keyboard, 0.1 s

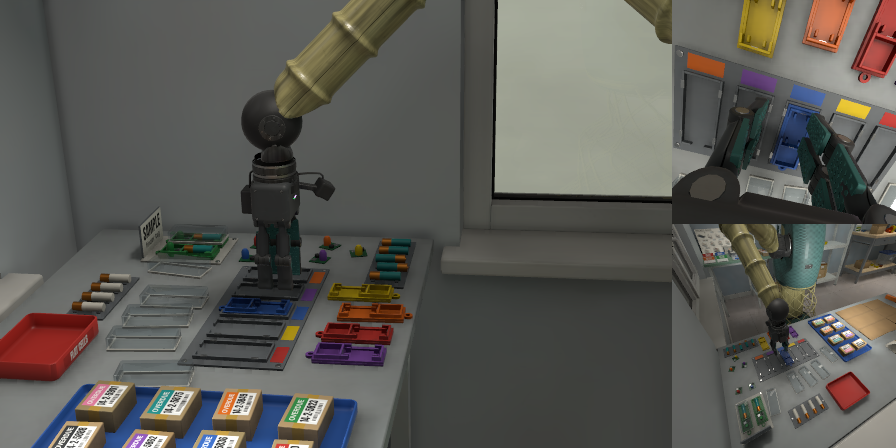R -107 593 1393, -1 100 0, -18 0 -98, 46. Base. Camera 655, -1 35 94, 100 4 0

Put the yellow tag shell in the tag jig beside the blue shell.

> d26 w7
